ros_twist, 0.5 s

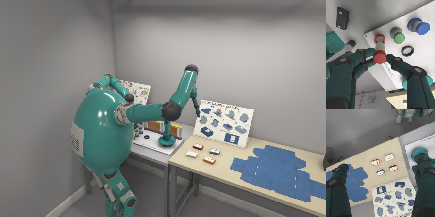R 306 -426 447, -1 1 -100, 0 100 1, 126, tips 0 -75 146, 12 74 147, -12 74 147. L 282 147 115, -3 -17 -99, 99 -13 -1, 18, tips 0 18 145, 12 -18 146, -12 -16 147. Base. Camera -600 -1250 985, 60 70 -40, 76 -65 1

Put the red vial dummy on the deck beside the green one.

right_twist: {linear: {x: 0.000, y: 0.000, z: 0.000}, angular: {x: 0.00, y: 0.00, z: 0.00}}
right_gripper: {position: 0.126}
right_thumb: {thumb_x: 0.000, thumb_y: 0.000, thumb_z: 0.000}
right_index: {index_x: 0.000, index_y: 0.000, index_z: 0.000}
right_middle: {middle_x: 0.000, middle_y: 0.000, middle_z: 0.000}
left_twist: {linear: {x: -0.007, y: -0.005, z: -0.048}, angular: {x: -0.02, y: -0.01, z: -0.07}}
left_gripper: {position: 0.004}
left_thumb: {thumb_x: 0.000, thumb_y: 0.000, thumb_z: 0.000}
left_index: {index_x: 0.000, index_y: 0.000, index_z: 0.000}
left_middle: {middle_x: 0.000, middle_y: 0.000, middle_z: 0.000}
cmd_vel: {linear: {x: 0.000, y: 0.000}, angular: {z: 0.000}}
